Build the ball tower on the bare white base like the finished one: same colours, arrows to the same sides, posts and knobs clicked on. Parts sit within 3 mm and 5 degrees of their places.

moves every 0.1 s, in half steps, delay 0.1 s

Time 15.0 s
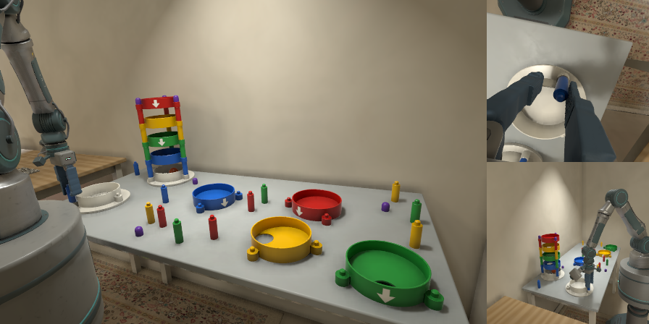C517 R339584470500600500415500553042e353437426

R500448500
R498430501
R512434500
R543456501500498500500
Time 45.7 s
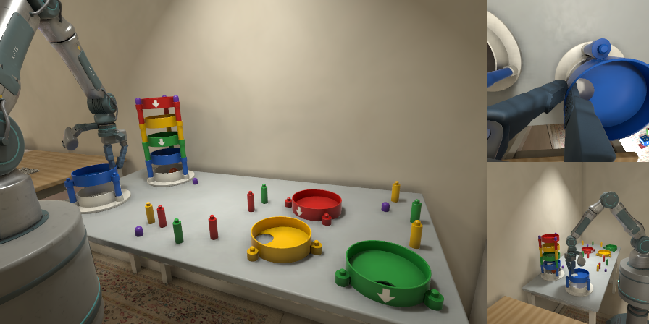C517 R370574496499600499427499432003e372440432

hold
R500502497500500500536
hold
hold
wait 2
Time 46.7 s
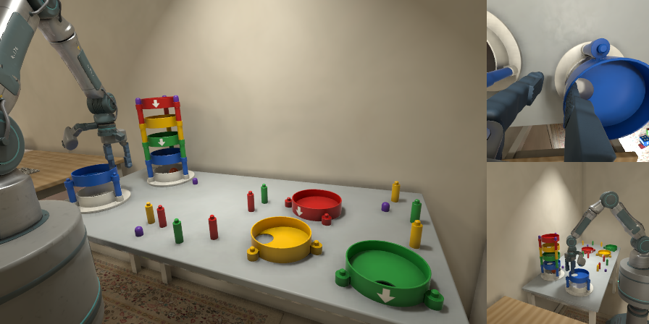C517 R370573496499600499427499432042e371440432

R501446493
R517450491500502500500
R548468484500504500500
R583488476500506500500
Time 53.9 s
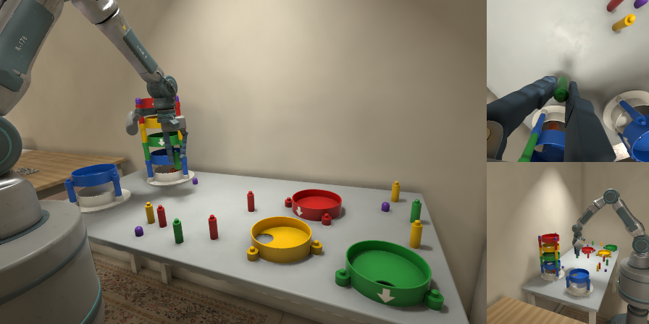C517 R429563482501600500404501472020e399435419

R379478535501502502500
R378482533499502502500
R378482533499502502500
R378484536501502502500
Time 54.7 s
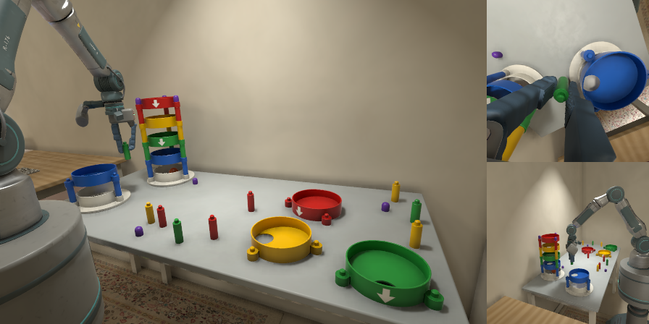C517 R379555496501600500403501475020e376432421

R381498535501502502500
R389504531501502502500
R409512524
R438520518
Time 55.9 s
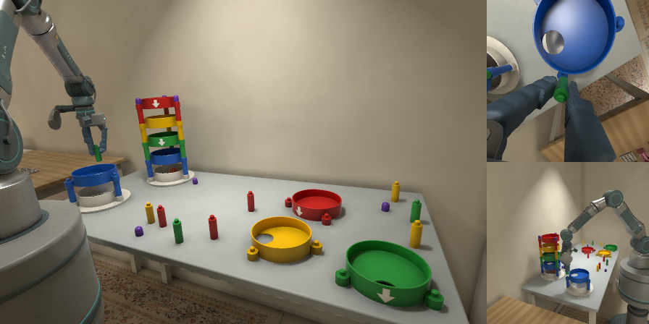C517 R349558505500600500403500477020e362438429

R503506497
R504510499
R504514499
R504514499
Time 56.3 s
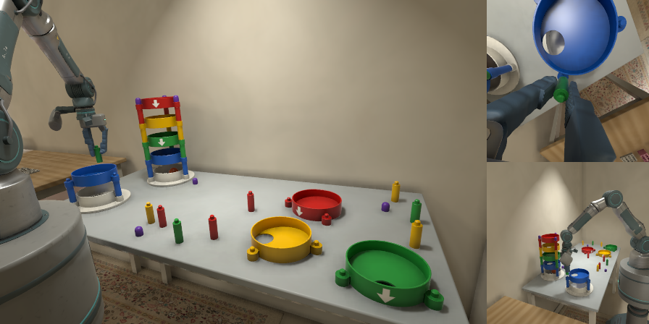C517 R349560505500600500403500477020e362439430

R502512498
R500512498
R501512496
R501512496
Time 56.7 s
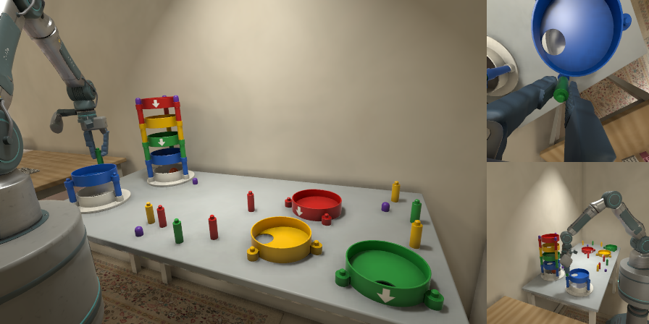C517 R349562505500600500403500477020e362440431

R500512498
R500512498
R501512496
R501518496
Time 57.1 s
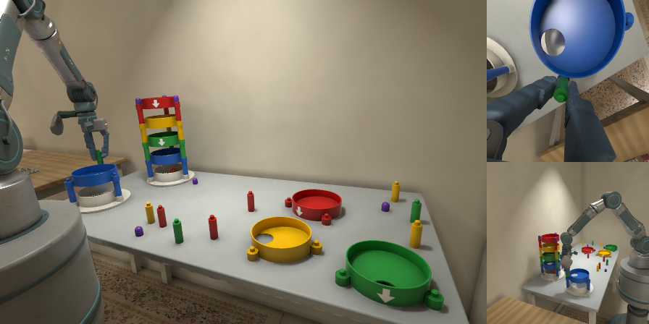C517 R349564505501600500403500477020e362441432

R500516498
R500514498
R500518498
R501524496
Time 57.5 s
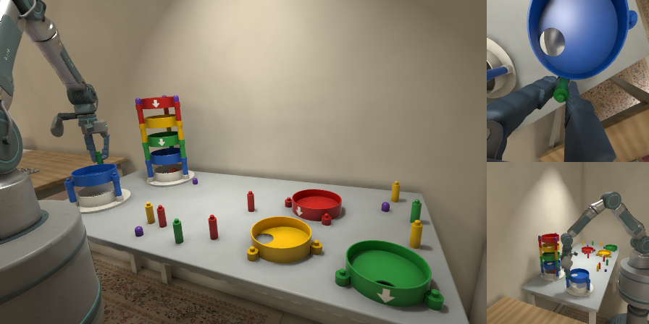C517 R349565505501600500403501477020e361441432

R501528496
R501532496498500501500
R500502500500500500500
R500502498
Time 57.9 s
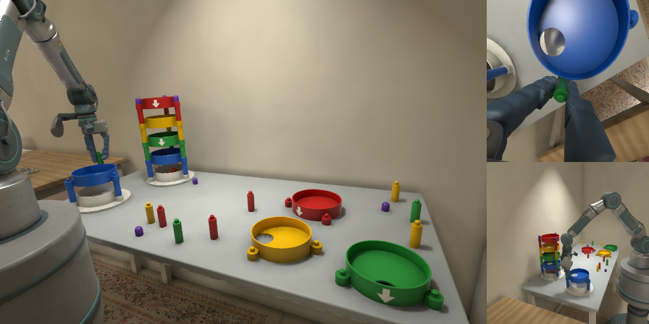C517 R350565505501600500403501478020e361442433

R500502498500500502500
hold
hold
hold
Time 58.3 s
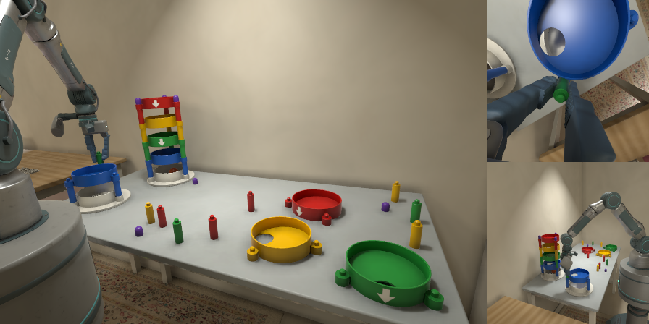C517 R350565505500600500403500478020e362441432

R500500498
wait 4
R500500498500500500522
hold
hold
hold
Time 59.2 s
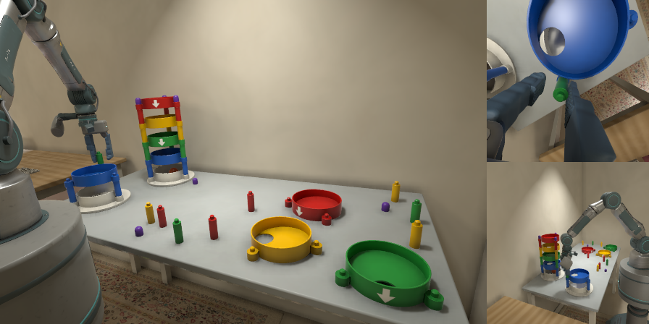C517 R349565505500600500403500478042e362441432

R501490496
R497470495
R495446495
R497430495
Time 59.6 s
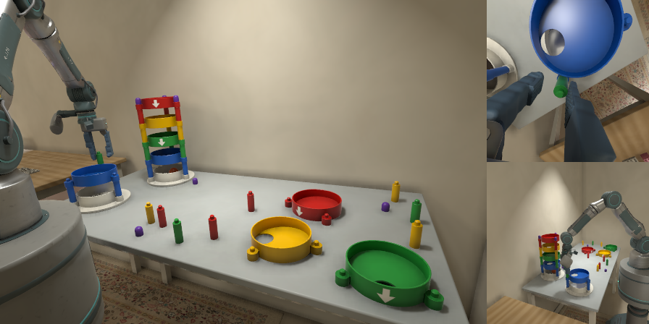C517 R349561505500600500403500478042e362440431

R507432487498502502500
R524448475498508502500
R547468453500514500500
R571484428500520500500
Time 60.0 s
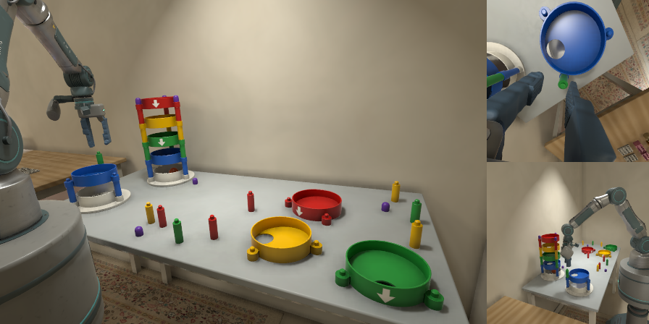C517 R352549502500600499402499481042e364434424

R586494413500522500500
R592502409500524500500
R594510407498524498500
R593514407498524498500
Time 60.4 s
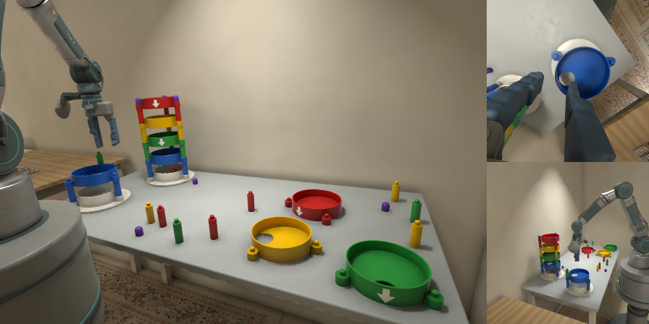C517 R369548485499600500400499497042e371427411

R593516407498524498500
R594518407500524498500
R594522407500524498500
R592524409500524498500
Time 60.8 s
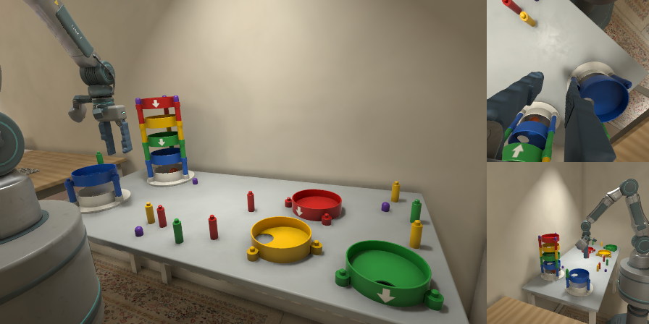C517 R388551466499600500401499514042e377422399

R593524408498524498500
R592526409498524498500
R591528409499524498500
R593530411499524498500
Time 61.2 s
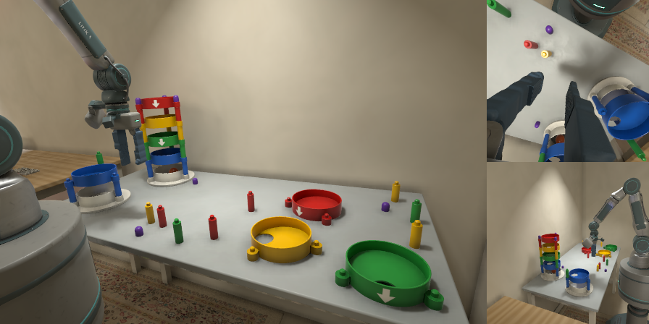C517 R407556447498600500405498531042e382420391

R592532410499524496500
R592536411498524496500
R590540410498524496500
R589542412497524499500
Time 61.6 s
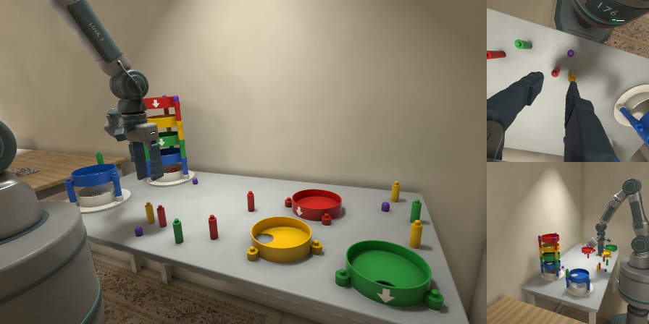C517 R426562429499600501412498547042e389420388

R583546416497524499500
R577552424498522497500
R560550440498518497500
R537544463498512497500
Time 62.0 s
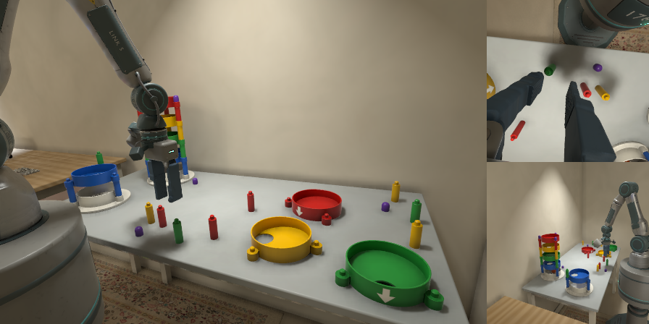C517 R442572413498600500421498561042e403424388

R517532483497508497500
R506516495
hold
hold
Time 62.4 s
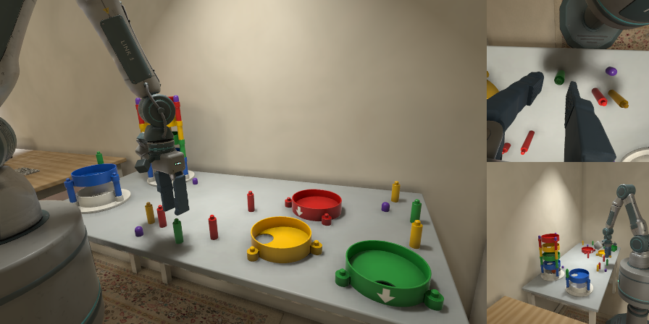C517 R446576409499600499424500565042e411427389

hold
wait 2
R499504498
hold
hold
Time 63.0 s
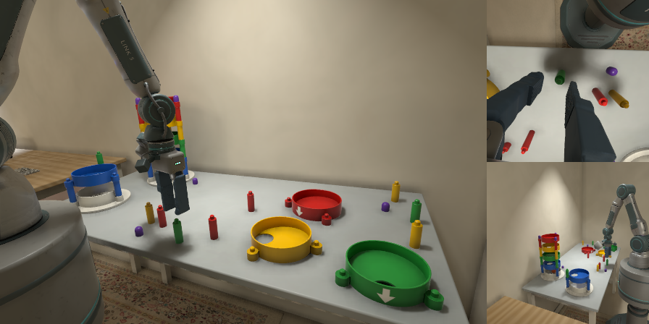C517 R446577409499600499424500565042e411427389

hold
R497514503502500499500
R495528504
R498540501502500499500
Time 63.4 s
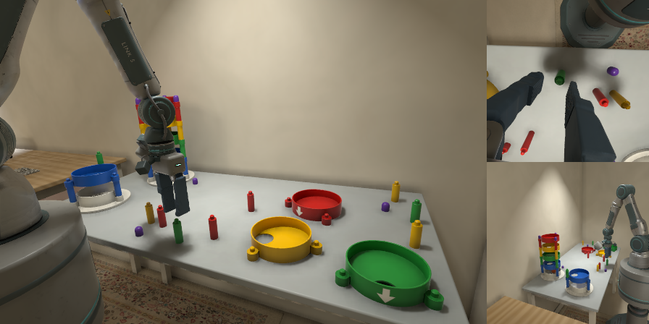C517 R446578410500600500424500565042e412428390

R503544495
R505548493
R503548495
R502540496
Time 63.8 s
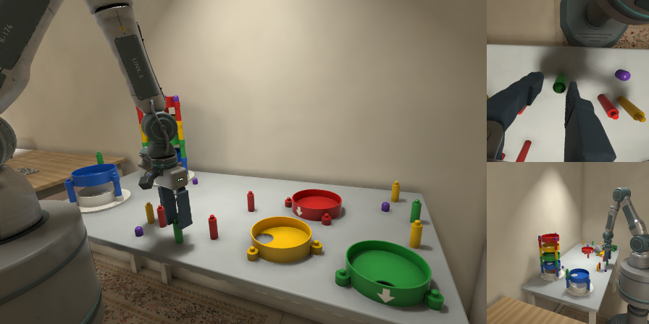C517 R447588409500600500424500565042e420433394

R502528496
R500514497
hold
hold
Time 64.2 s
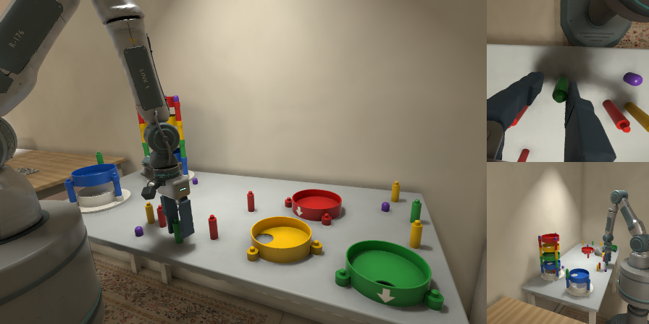C517 R448592409500600500424500565042e426437396

R497500500500500500460
R497502500500500500460
R497502500500500500460
R497502500500500500461
hold
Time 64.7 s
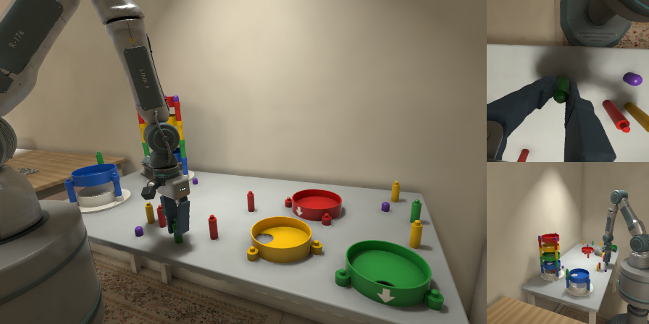C517 R447593409500600500424500565020e426437396

R499500498
R499496498
R497480500
R492458507
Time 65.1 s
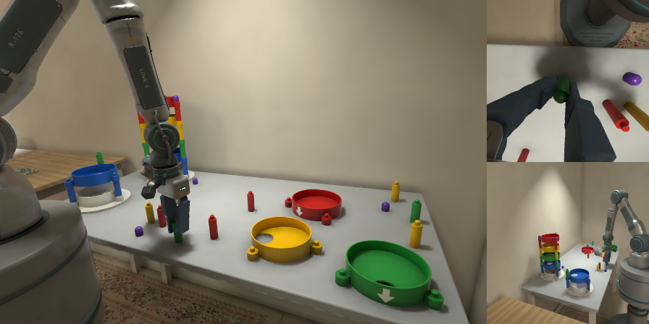C517 R447592409500600500424500565020e425437396

R474432525
R453418546500502500500
R433422563500504500500
R421432574
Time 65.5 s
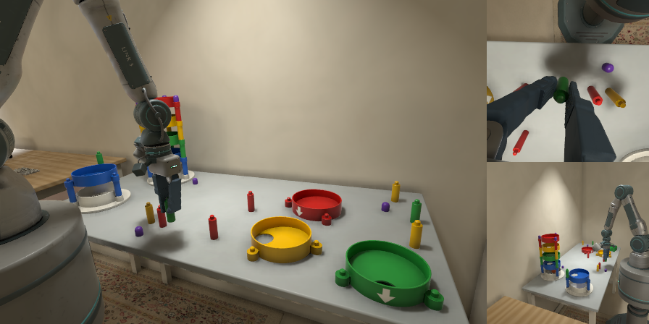C517 R441577415501600500425501566020e411428393

R412444579501502502500
R405450580503502503500
R401458579503504503500
R398462578
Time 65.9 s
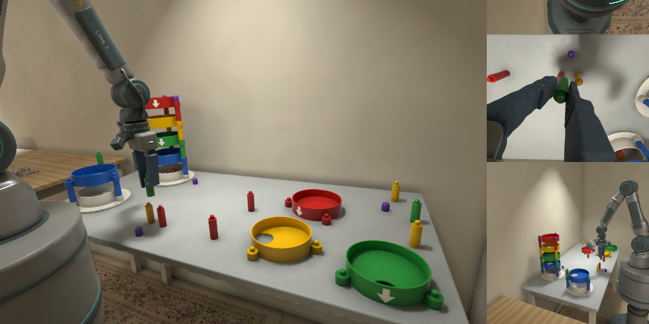C517 R423565431501600500426501567020e393422391

R394468574
R391472570501502504500
R388476567501504504500
R384478566503504503500
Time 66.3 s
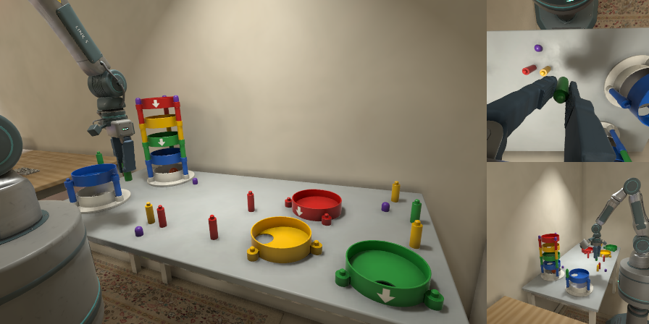C517 R402558446501600500427501569020e382420391

R382480562501504501500
R380484557
R379488553501502504500
R376492550501502504500
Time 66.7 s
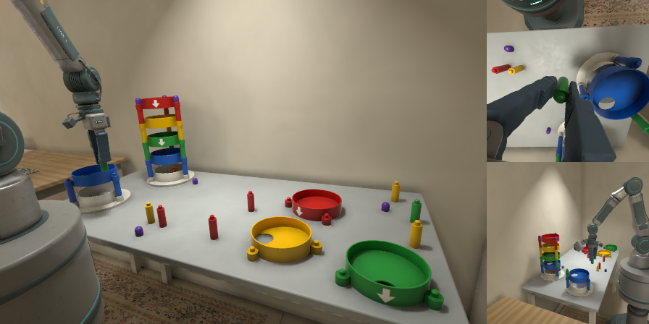C517 R378554459502600500429501570020e375420394

R374496545501504504500
R374502541
R381512534500502503500
R394520528500502503500
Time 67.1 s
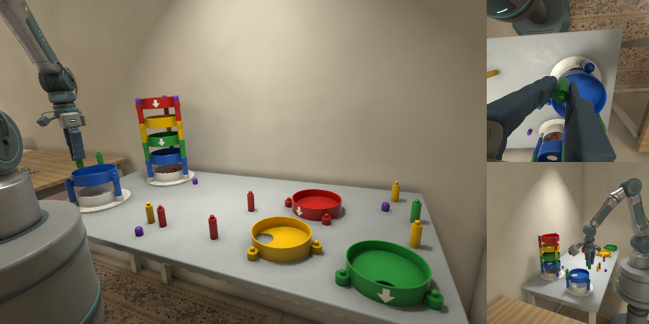C517 R353553468501600500430501572020e367422400

R425528519
R458530509503502503500
R484522502
hold
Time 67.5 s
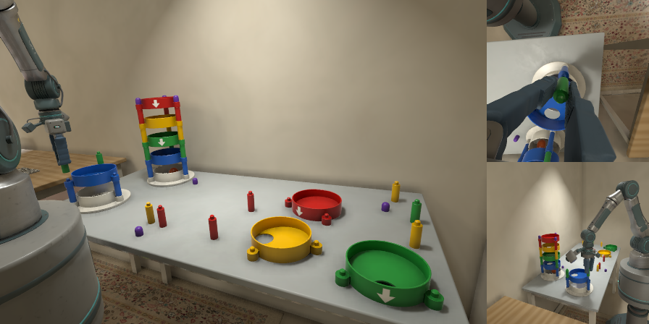C517 R339558471501600500431500573020e360426407

R499502499
hold
R500502497
R503506497
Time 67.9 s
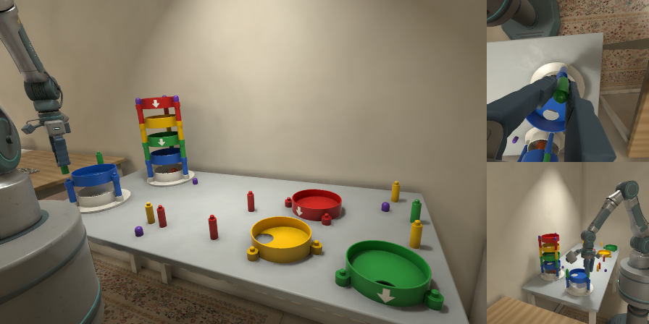C517 R339559472500600501431500573020e359426408

R504510496
R504512496
R501512496
R501512496
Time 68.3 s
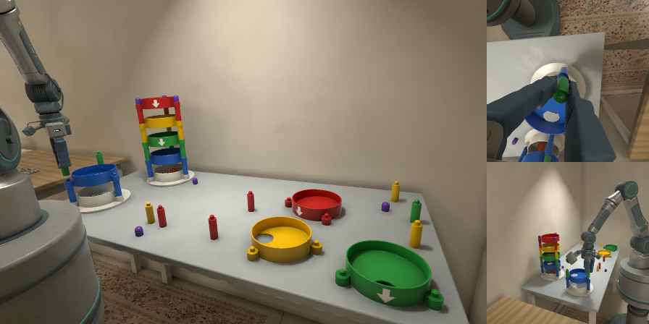C517 R339560471500600501431500573020e359427409

R500514497
R501514499
R501512499
R501512496
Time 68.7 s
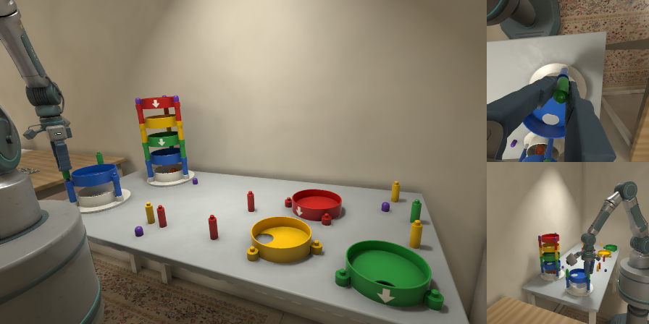C517 R339563471500600501431500573020e358428411

R501510496
R501514496
R500514497
R500512497
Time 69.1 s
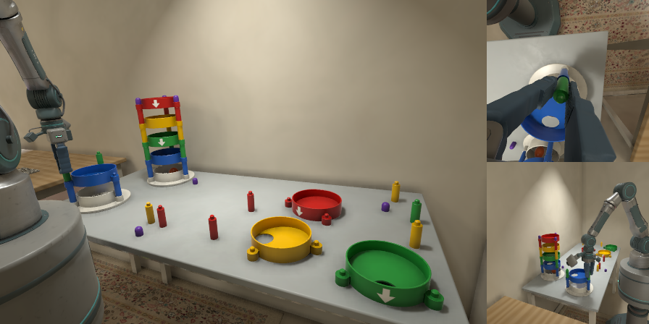C517 R339565471500600501431500573020e358428412

R500514497
R500518497
R500522497
R500526497
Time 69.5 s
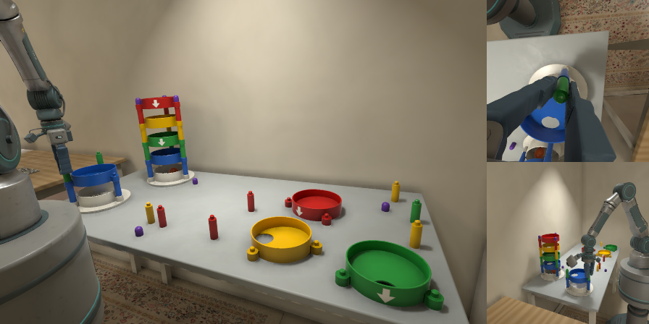C517 R339566471501600500431500573020e358429413

R500532497
R500502497
hold
hold
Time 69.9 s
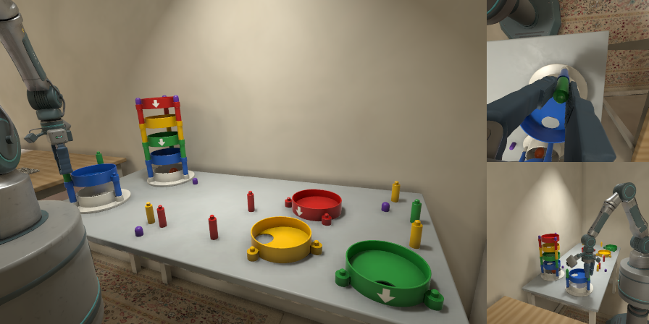C517 R339566471500600500431500573020e358429413

hold
hold
hold
R500500497
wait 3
R501500499500500500522
hold
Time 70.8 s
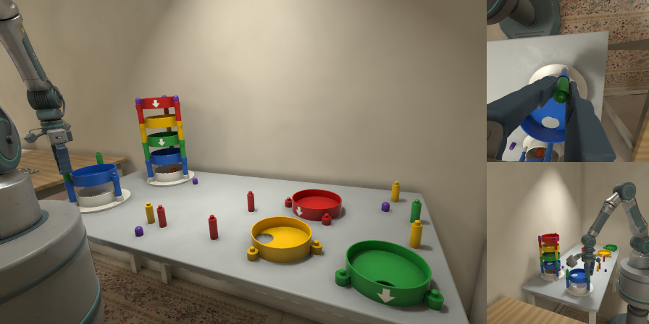C517 R339566471500600500431500573020e358429413

hold
hold
hold
hold
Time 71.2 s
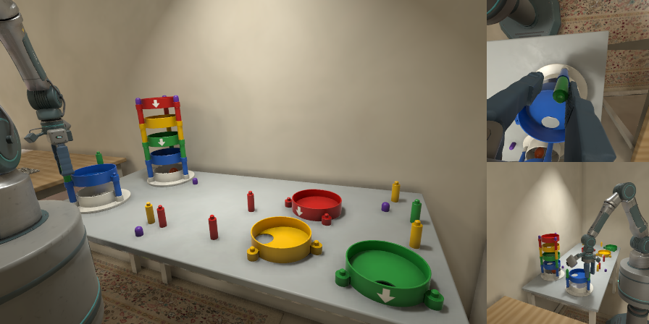C517 R340566471500600500431500573042e358429413

R500496497
R499478499501500501500
R497456500500500503500
R497434500
R506428500
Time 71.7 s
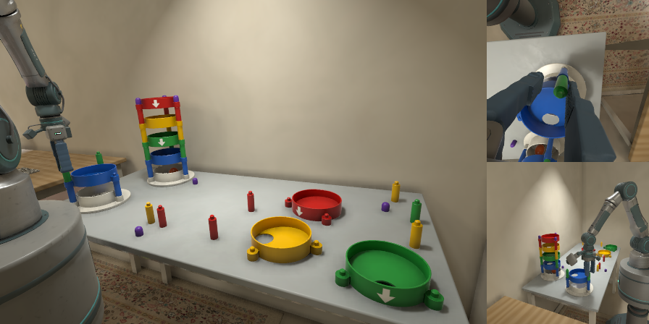C517 R339561471500600501431499573042e359427409

R530442497
R561462496
R596480493500498500500
R620490494
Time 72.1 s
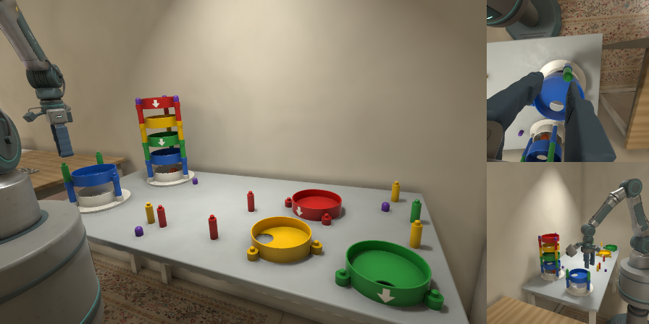C517 R345549471499600500431499573042e364423401

R631498491
R633504493500498497500
R634508491500496497500
R634512492
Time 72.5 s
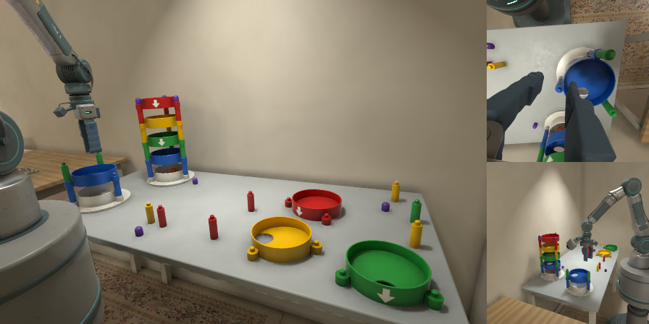C517 R370548470498600500430498572042e372421398

R636514492500498497500
R634514494500498497500
R633516493500498497500
R633518493500498497500
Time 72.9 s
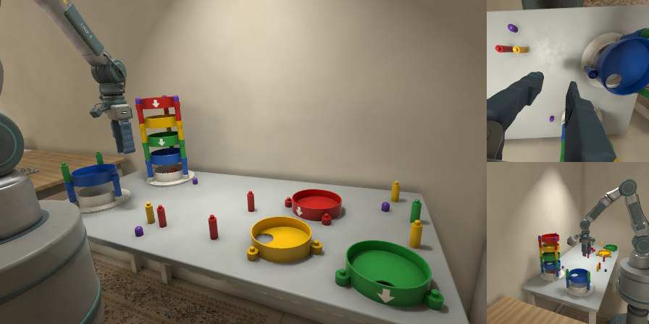C517 R398550469498600500429499570042e381423400

R631520492500498497500
R633520494500498497500
R633522492500498497500
R633524492500498497500
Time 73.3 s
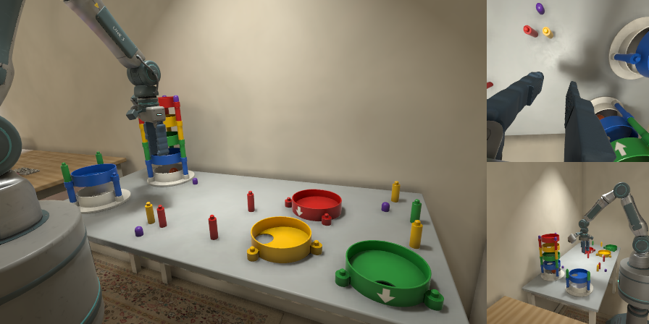C517 R425553468498600500428498569042e393426405

R632526494500498497500
R632526495500498497500
R630528494500498497500
R630528494500498497500
